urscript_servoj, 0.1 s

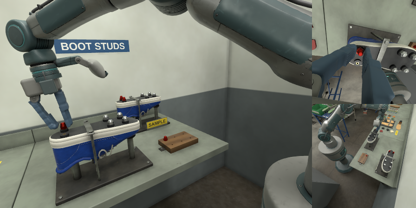R joints -31 48 57 -5 81 -131, 620 335 196, -4 -13 -99, -28 -95 14, 20. Torso joints 135. Camera 88 420 353, 74 -63 -25, -66 -75 -7
servoj([-0.5495, 0.8376, 0.9930, -0.0914, 1.4150, -2.2909])
rq_move(197)
set_torso([0.135])

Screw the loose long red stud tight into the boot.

servoj([-0.5544, 0.8375, 1.0055, -0.1060, 1.3913, -2.4208])
